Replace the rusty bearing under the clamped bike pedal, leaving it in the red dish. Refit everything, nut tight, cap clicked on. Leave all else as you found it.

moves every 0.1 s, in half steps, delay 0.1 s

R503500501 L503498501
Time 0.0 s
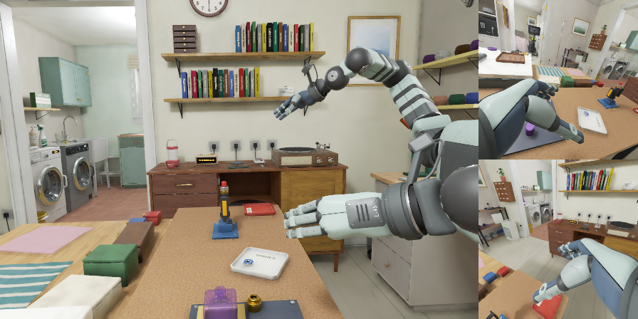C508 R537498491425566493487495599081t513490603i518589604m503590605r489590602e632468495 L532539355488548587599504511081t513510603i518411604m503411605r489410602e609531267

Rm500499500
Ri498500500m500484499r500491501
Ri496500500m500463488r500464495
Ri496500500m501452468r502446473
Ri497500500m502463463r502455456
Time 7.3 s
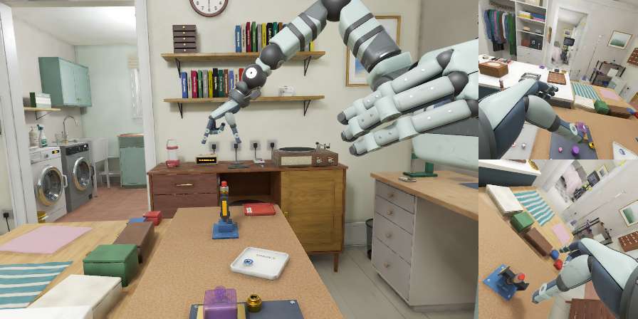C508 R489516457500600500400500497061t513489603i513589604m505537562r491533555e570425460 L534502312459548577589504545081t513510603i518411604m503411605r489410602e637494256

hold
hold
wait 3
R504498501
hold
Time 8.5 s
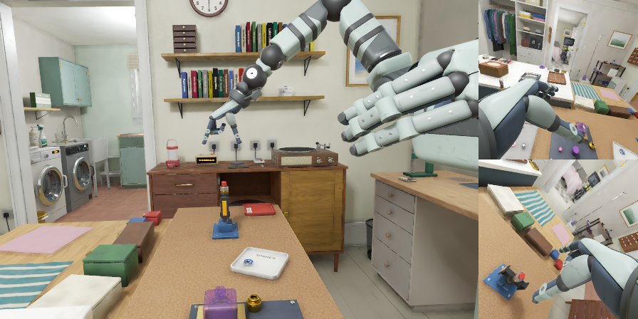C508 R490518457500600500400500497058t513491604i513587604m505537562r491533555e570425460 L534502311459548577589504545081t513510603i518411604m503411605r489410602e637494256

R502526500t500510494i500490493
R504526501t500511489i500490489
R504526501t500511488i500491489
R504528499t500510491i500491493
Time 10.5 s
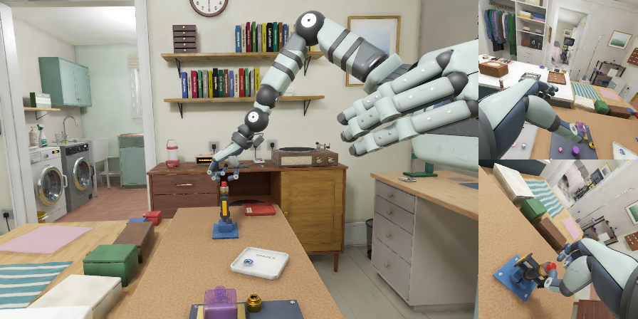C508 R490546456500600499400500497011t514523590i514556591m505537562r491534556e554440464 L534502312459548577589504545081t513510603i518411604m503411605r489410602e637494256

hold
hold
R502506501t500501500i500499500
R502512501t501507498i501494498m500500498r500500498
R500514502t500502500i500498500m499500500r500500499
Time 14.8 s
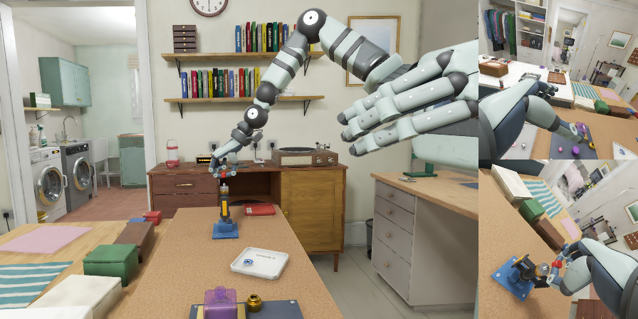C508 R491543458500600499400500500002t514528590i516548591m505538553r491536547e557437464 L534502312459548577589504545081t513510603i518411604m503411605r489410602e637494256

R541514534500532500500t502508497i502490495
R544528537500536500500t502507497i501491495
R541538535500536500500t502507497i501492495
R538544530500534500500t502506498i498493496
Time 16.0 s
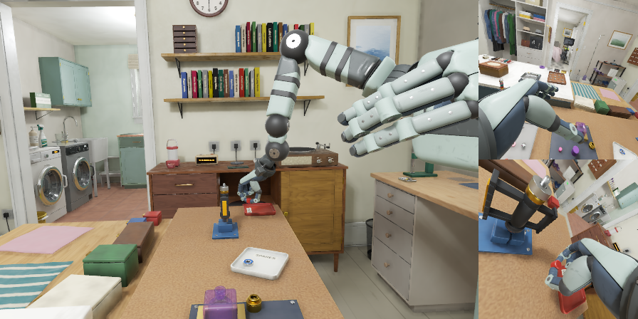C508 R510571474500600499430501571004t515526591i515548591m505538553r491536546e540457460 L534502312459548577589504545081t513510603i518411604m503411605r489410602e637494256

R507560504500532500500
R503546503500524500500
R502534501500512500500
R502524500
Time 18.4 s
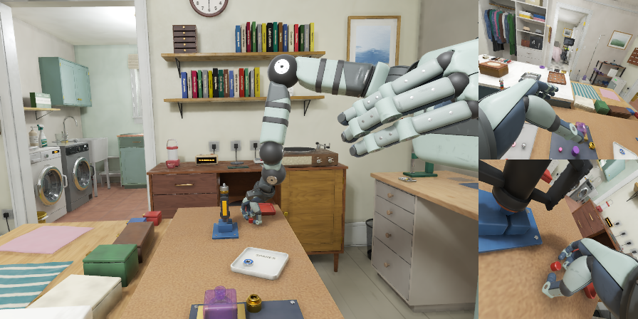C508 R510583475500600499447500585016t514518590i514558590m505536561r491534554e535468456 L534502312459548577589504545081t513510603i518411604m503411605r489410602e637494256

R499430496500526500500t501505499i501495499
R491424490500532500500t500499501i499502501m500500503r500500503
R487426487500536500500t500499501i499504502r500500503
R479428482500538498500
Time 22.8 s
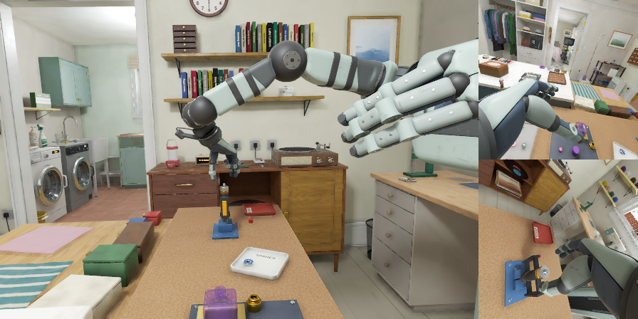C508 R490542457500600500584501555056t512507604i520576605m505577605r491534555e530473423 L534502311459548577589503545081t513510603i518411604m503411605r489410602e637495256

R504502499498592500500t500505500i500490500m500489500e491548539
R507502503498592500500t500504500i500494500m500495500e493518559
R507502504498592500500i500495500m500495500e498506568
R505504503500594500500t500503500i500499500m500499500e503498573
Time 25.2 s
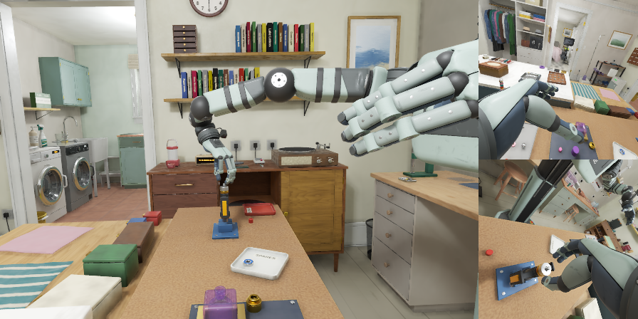C508 R490544456500600499561499420039t512514604i520565605m505565605r492534556e530480449 L534502312459548577589504545081t513510603i518411604m503411605r489410602e637495256

R504520499
R504518499
R504514499
R504508501
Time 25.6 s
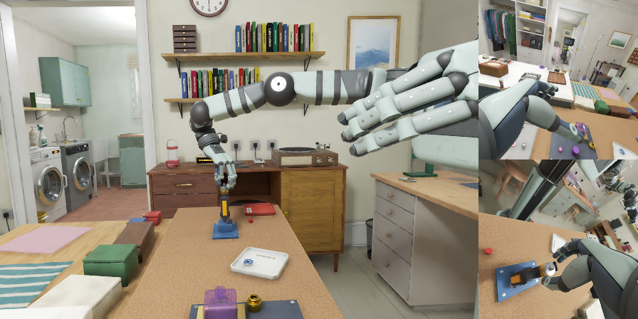C508 R490548455500600499561499421039t512514604i520565605m505565605r492534556e530483449 L534502312459548577589504545081t513510603i518411604m503411605r489410602e637495256

R502502501
hold
hold
Rt500502500i500499500m501498500
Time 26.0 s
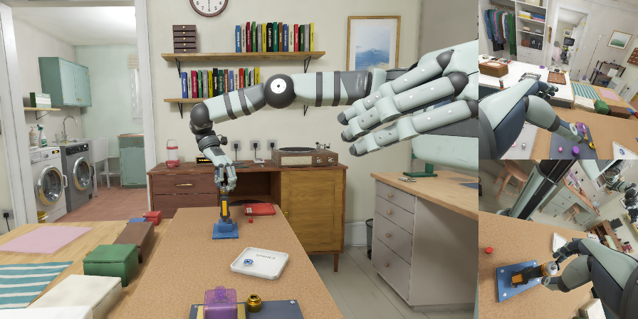C508 R490549456500600499561499420039t512514604i520565605m505565605r492534556e530483449 L534502312459548577589504545081t513510603i518411604m503411605r489410602e637495256

Rt500505500i500495500m501495500
hold
Rt500505500i500495500m500495500
Rt500504500i500495500m500495500
Rt500504500i500495500m500495500
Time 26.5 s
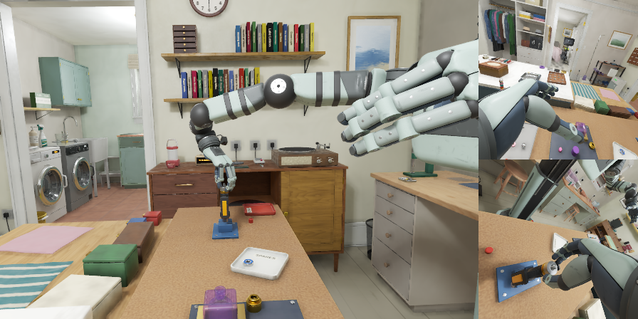C508 R490549456500600499561499421028t513519604i520559605m506560605r492534556e530483449 L534502312459548577589504545081t513510603i518411604m503411605r489410602e637495256

Rt500499500i500495500m500495500
Ri500495500m500495500
Ri500495500m500495500
Ri500495500m500495500
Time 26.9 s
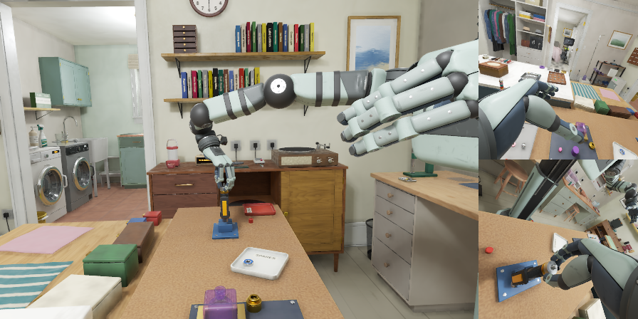C508 R490549456500600499561499420023t512518605i520554605m506554605r492534556e530483449 L534502312459548577589504545081t513510603i518411604m503411605r489410602e637495256

Ri500501500m500495500
Rt500505499i500497499m500498499
Rt501515497i499493498m499494497r500500498
Rt502520495i499490497m499492496
R502500501500496500500m499492496r500500497
R504498501500478500500i498489496m500491496
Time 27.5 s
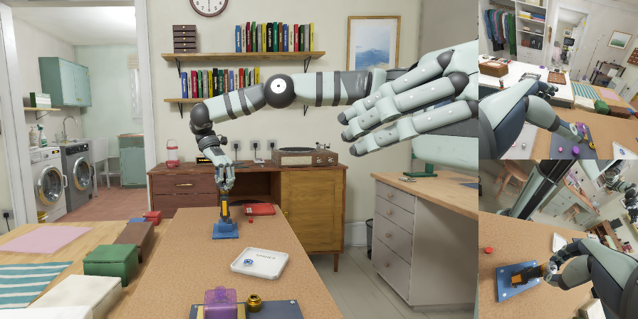C508 R490549455500600499561499421018t512521604i520552606m505551605r492534554e530483449 L534502311459548577589504545081t513510603i518411604m503411605r489410602e637495256

R504498501500456500500r500500498
R502498500500434502500r500500498
R502498501500422502500t500519494i498488496m499491496r500500498
R502498501500428500500t497522493i498486495m499491496r500500498
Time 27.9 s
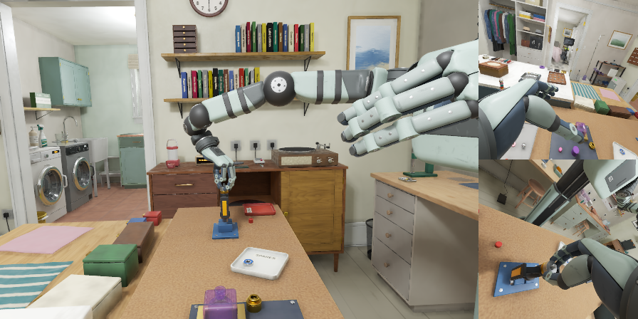C508 R490549455500600499586500450017t517521604i520552606m506549605r492534552e529480443 L534502311459548577589504545081t513510603i518411604m503411605r489410602e637495256

R502498501500444500500t496524492i498485494m499490495r500500498
R500498502500468502500i497484494r500500498
Rr500501498
Rm500489494r500501498
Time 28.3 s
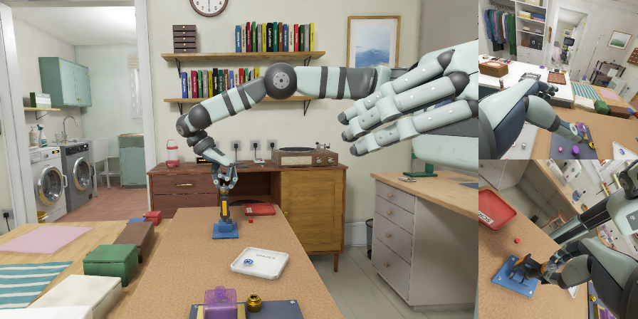C508 R491549456500600499598500482017t514522604i520552606m505550605r492534549e529478438 L534502312459548577589504545081t513510603i518411604m503411605r489410602e637495256

hold
R500498500500496500500t499522492i498486495m500490495r500501499
R500498500500474500500t498519494i498487496m500491496
R500498500500448502500t498517495i498488496m500492497r500501499
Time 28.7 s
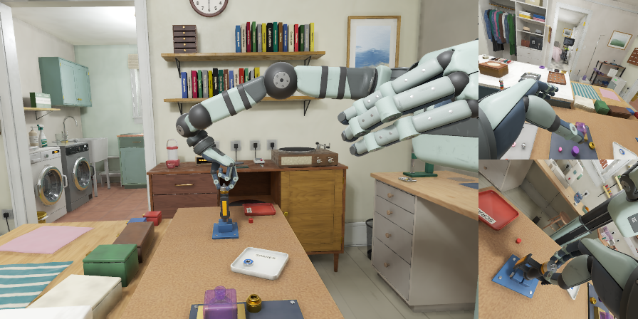C508 R491549456501600499599499486017t513522604i520553606m505550605r492535548e529477437 L534502312459548577589504545081t513510603i518411604m503411605r489410602e637495256

R500498498500422502500t498515495
R498498499500402502500t499514496m500491496
R498498499500394502500t499513496
R497498497500394502500t499512497i498488496m500491496
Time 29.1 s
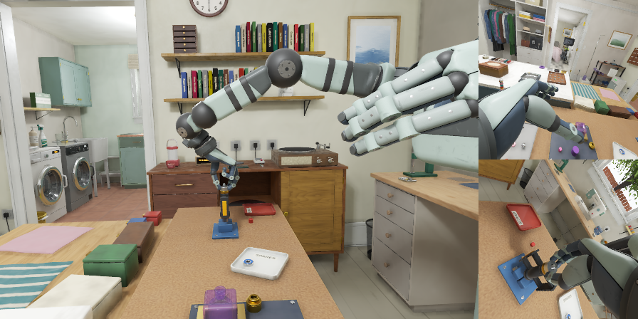C508 R491549456500600499588500547017t512523604i520553606m505552606r492536547e531466424 L534502312459548577589504545081t513510603i518411604m503411605r489410602e637495256

R497498497500392502500
R495498497500392502500
R495498497500392502500t500512497
R497498497500392502500t501512497e533458457
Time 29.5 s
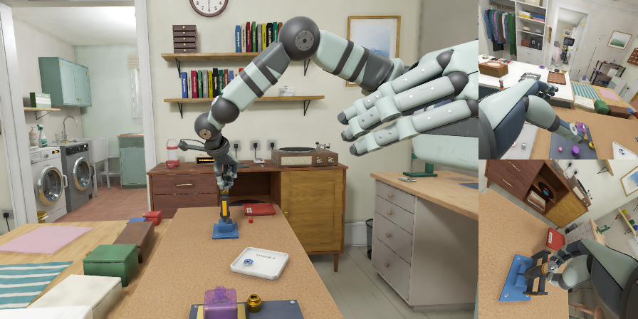C508 R491549457501600499527500596017t510522604i520552606m505552606r492536547e538454413 L534502312459548577589504545081t513510603i518411604m503411605r489410602e637495256

R497498495499394502500t503512497e528460479
R497498495499394502500e521460509
R499498496500392502500
R499498496500392502500
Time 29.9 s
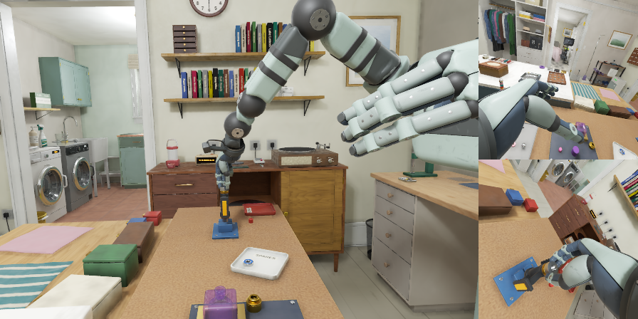C508 R490549457501600499450501586017t510522604i520552606m505552606r492536547e543446413 L534502312459548577589504545081t513510603i518411604m503411605r489410602e637494256

R499498496500394502500
R501498496499398502500
R501498498499400502500
R501498498500398502500t504513497
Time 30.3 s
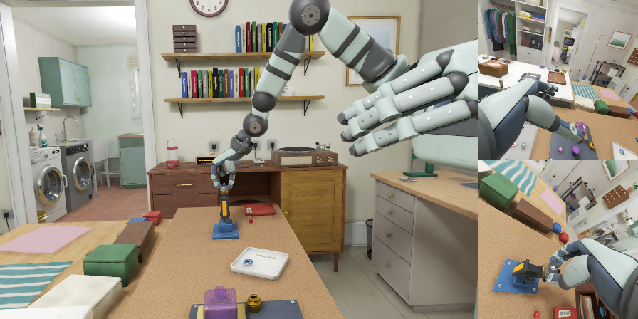C508 R490549457501600499403501525017t510521604i520551606m505551606r492536547e542442431 L534502312459548577589504545081t513510603i518411604m503411605r489410602e637495256

R503498497500396500500
R503498497500394500500
R503498497500394502500
R505498497499394502500t502514496m500494497
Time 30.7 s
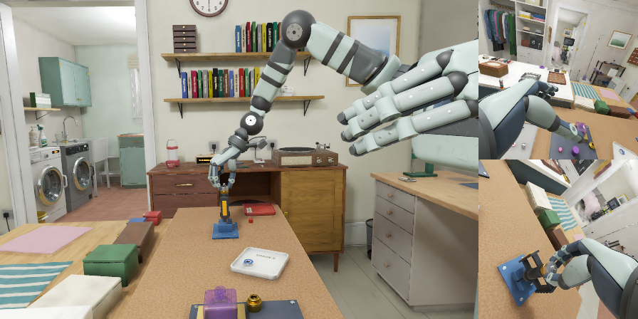C508 R490549456500600500420500441017t512521605i520551606m505550605r492536547e540449449 L534502312459548577589504545081t513510603i518411604m503411605r489410602e637495256

R505498495498394500500
R507498494500394500500
R507500494500400500500e498574562
R505500495500410500500e507574564
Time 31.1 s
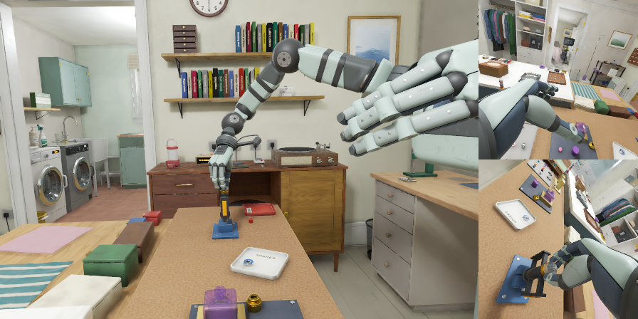C508 R490549456500600499478499403018t512520604i520550605m506550605r492536547e538465462 L534502312459548577589504545081t513510603i518411604m503411605r489410602e637494256

R505498497500418502500t503516496i498493498m500496499
R504498499500422502500e501576529
R502498500502424500500e496556507
R503498497500418500500
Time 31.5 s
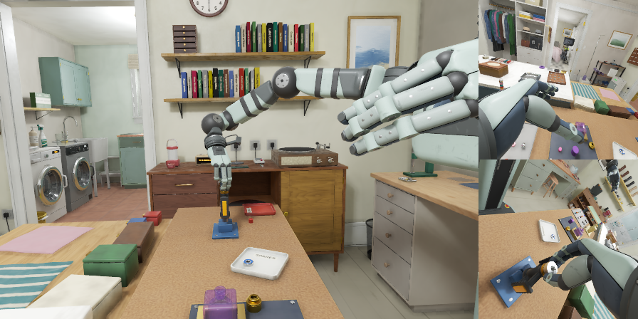C508 R490549456499600499539500408018t513520604i520551606m506550605r492536547e538480469 L534502312459548577589504545081t513510603i518411604m503411605r489410602e637494256

R503500497500406500500i499490496m499495498
R503500497502398500500e472524441
R501500498502394501500e470496435
R501500496500392502500t499514497e476480432
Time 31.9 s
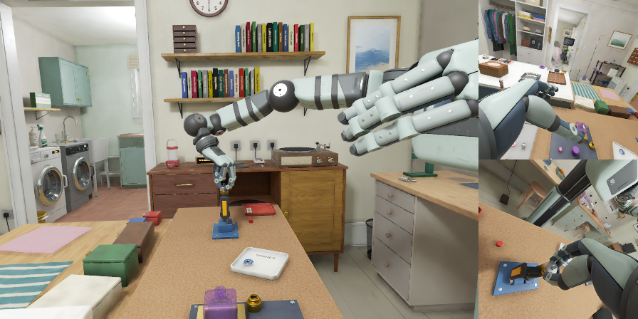C508 R491549456500600499590500457017t514521604i520552606m505550605r492536547e533484459 L534502312459548577589504545081t513510603i518411604m503411605r489410602e637494256

R501498496500392502500e480474431
R499498496502404501500e482480434
R499500496502420501500e488486441
R499498496500446500500
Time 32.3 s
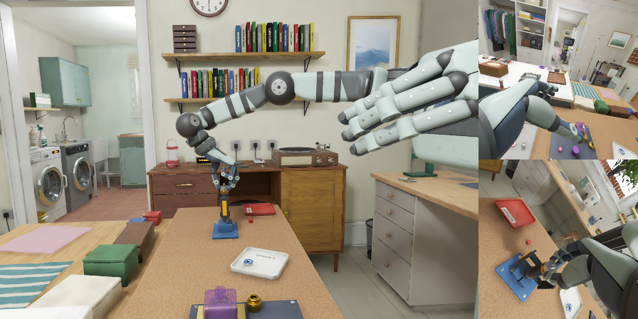C508 R491549456500600499595500530017t514522604i521553606m505551605r492536547e530480446 L534502312459548577589504545081t513510603i518411604m503411605r489410602e637494256

R499498496500476500500t497512497i497487496m500493498
hold
hold
hold
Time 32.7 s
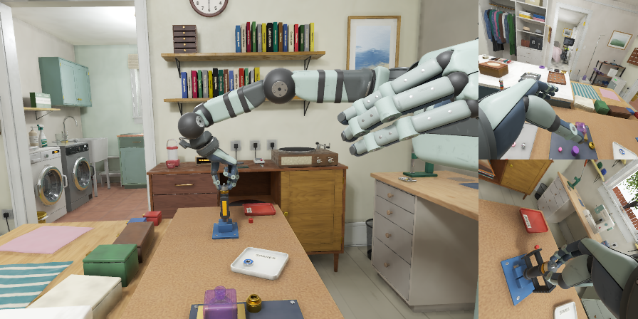C508 R491549457501600499589500546017t513522604i520553606m505551606r492536547e529480444 L534502312459548577589504545081t513510603i518411604m503411605r489410602e637494256

hold
R501500498t499506498i499493498m500496498
R500500502499504502500t500499500i500499500m500499500
R501500504500506502500i500501500m500501500
R500498502500510502500m500501500
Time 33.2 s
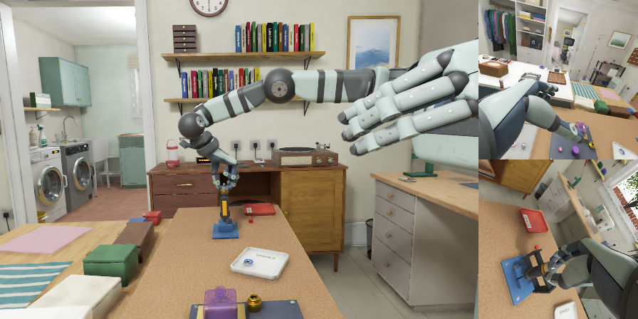C508 R491549457500600499589500546019t513521604i520554606m505552606r492536547e529480444 L534502311459548577589504545081t513510603i518411604m503411605r489410602e637494256

R502500500500532500500t500499500i500501500m500501500
R502500500500556500500i500501500
R502498500500580502500t500495500i499505499m500504499
R502498500500598502500t500492500i499510498m500511498r500499504
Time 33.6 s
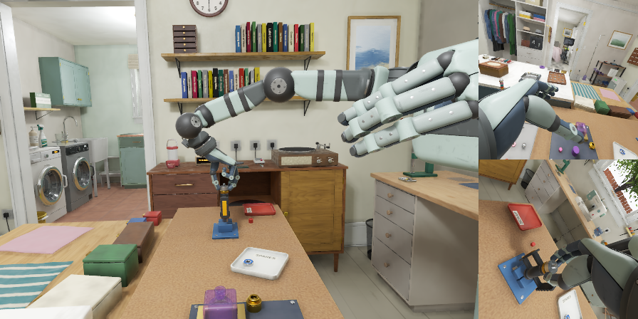C508 R491549456500600499599500516023t513520604i520556606m505554607r492536547e531478450 L534502311459548577589504545081t513510603i518411604m503411605r489410602e637494256

R502498500500604500500t500493500i499508499m500511498
R504498499500606498500t500497500i500504500m500507500r500499504
R503498497498606500500m500501500r500499505
R502498500498604500500t500502500
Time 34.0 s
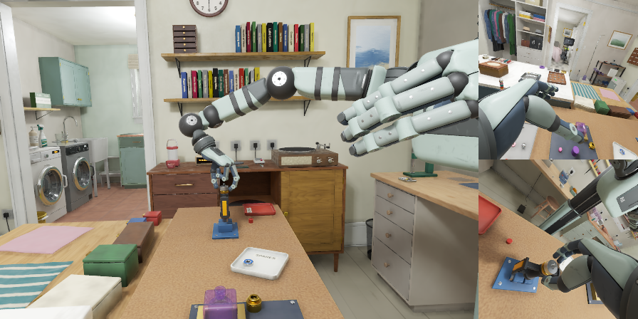C508 R490549456500600499580499441038t513514604i519564605m505565605r492535551e536474463 L534502312459548577589504545081t513510603i518411604m503411605r489410602e637495256

R502498500500604500500r500499504
R502498500500604500500t500501500
R502498500498604500500r500500501
R500498502498604500500e560456554
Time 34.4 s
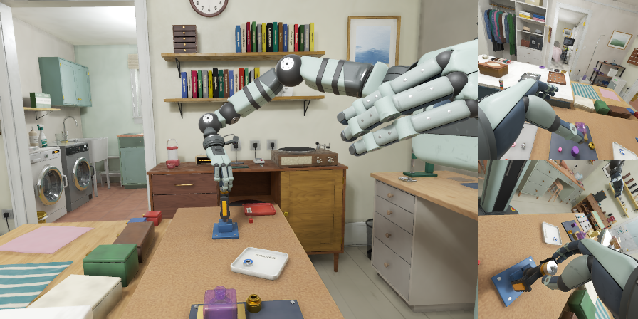C508 R490549456500600499514499401036t513515604i520564605m505564605r492534555e546462475 L534502312459548577589504545081t513510603i518411604m503411605r489410602e637494256

R501498504500606500500
R503500503500606500500
R502500501500604500500
R500498502500604500500
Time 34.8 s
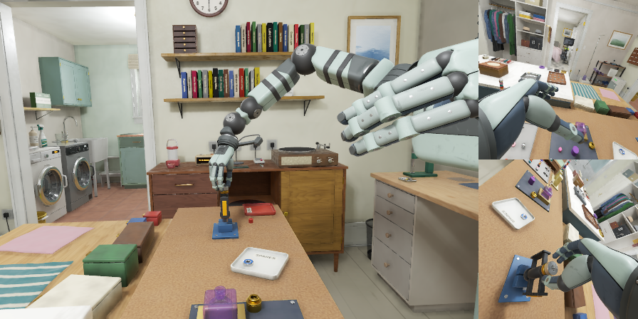C508 R491549456500600499438500422036t513515604i520564605m505564605r492534555e559455484 L534502312459548577589504545081t513510603i518411604m503411605r489410602e637494256

R499498502500604500500e519482504
R499498502500604500500
R500496502500600502500
R500498502500596502500e457482447
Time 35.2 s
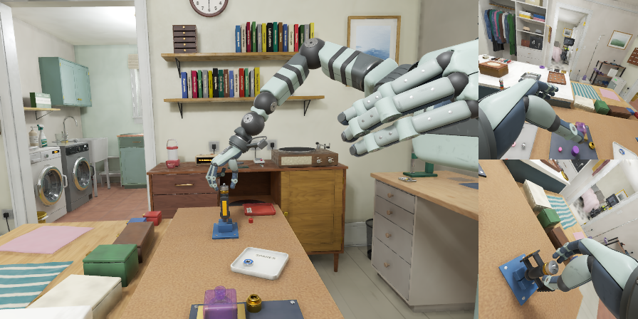C508 R490549456501600499400501498036t513515604i520564605m505564605r492534555e559450481 L534502312459548577589504545081t513510603i518411604m503411605r489410602e637494256

R500498502500596500500
R500498502498596500500
R500498502500598500500
R503500503500604500500
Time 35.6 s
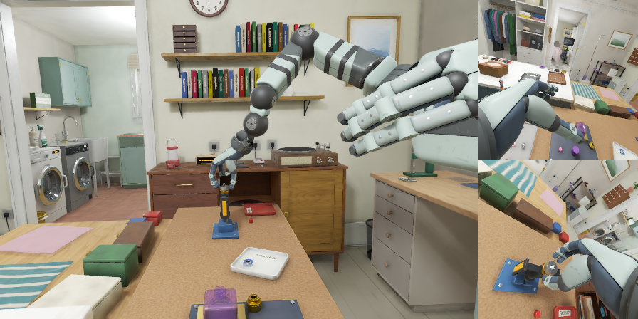C508 R490549457500600499419501558036t513515604i520564605m505564605r492534555e546448463 L534502312459548577589504545081t513510603i518411604m503411605r489410602e637494256

R503498503500606500500
R503500503500606500500
R505500503500606500500e460542417
R505500503500606500500e466544407
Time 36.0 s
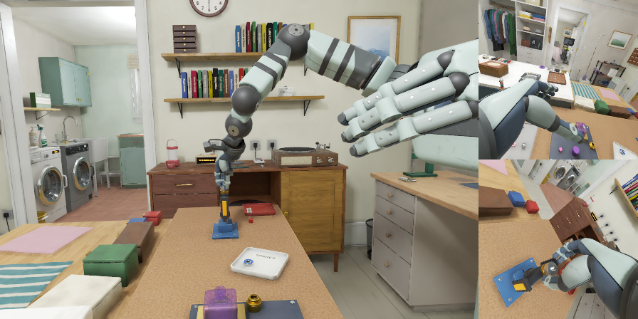C508 R491549457500600499485501599036t513515604i520564605m505564605r492534555e536455444 L534502311459548577589504545081t513510603i518411604m503411605r489410602e637494256

R503500503500604500500e470554408
R502498501498602500500e474566418
R504498501498598500500
R502500500498594500500e482594457
